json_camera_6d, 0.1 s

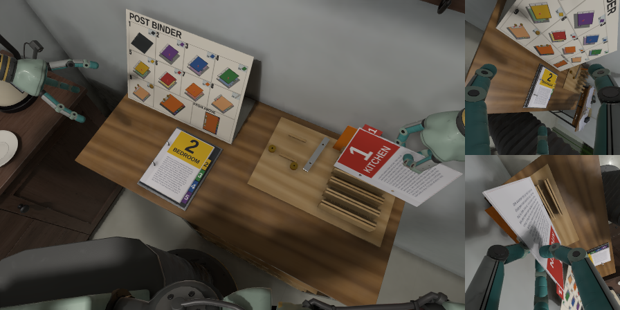R 363 3 592, -11 33 94, -99 1 -12, 11, tips 0 -19 147, 3 1 140, -18 7 147. L -405 -173 774, 71 16 68, 56 -72 -41, 142, tips 0 82 147, 71 -41 147, -71 -41 147. Base. Camera 866, -3 -40 -92
{"right": {"position": [0.363, 0.003, 0.592], "rotation": [0.047, 0.944, -0.327, -0.993, 0.009, -0.116], "gripper": 0.011, "thumb": [0.000, -0.019, 0.147], "index": [0.003, 0.001, 0.140], "middle": [-0.018, 0.007, 0.147]}, "left": {"position": [-0.405, -0.173, 0.774], "rotation": [-0.428, -0.671, 0.606, 0.555, -0.724, -0.409], "gripper": 0.142, "thumb": [0.000, 0.082, 0.147], "index": [0.071, -0.041, 0.147], "middle": [-0.071, -0.041, 0.147]}, "base": [0.000, 0.000, 0.000]}

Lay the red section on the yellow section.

{"right": {"position": [0.344, 0.009, 0.600], "rotation": [-0.009, 0.947, -0.322, -0.989, -0.056, -0.136], "gripper": 0.012, "thumb": [0.000, -0.016, 0.146], "index": [-0.007, -0.005, 0.133], "middle": [-0.014, 0.009, 0.147]}, "left": {"position": [-0.406, -0.173, 0.774], "rotation": [-0.427, -0.670, 0.607, 0.555, -0.724, -0.408], "gripper": 0.142, "thumb": [0.000, 0.082, 0.147], "index": [0.071, -0.041, 0.147], "middle": [-0.071, -0.041, 0.147]}, "base": [0.000, 0.000, 0.000]}
